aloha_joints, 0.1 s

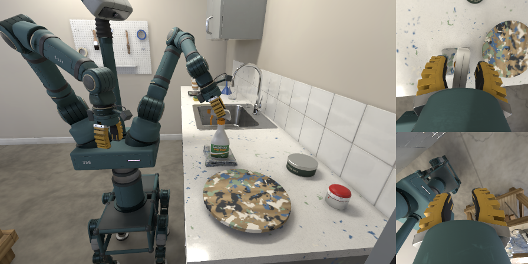R joints -26 30 22 107 -27 64 -7, 400 90 186, 0 0 -100, 94 -34 0, 38. L joints -3 -29 -26 134 -66 61 83, 250 486 231, 10 49 -86, 98 -20 0, 51. Torso joints 100. Camera 1010 323 486, -91 8 -41, 9 100 1
[-0.054, -0.508, -0.449, 2.335, -1.151, 1.073, 1.449, 0.59, -0.462, 0.520, 0.376, 1.868, -0.474, 1.109, -0.123, 0.43, 0.100]

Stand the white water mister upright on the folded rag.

[-0.079, -0.543, -0.408, 2.322, -1.123, 1.146, 1.440, 0.57, -0.462, 0.517, 0.377, 1.868, -0.472, 1.111, -0.123, 0.41, 0.099]
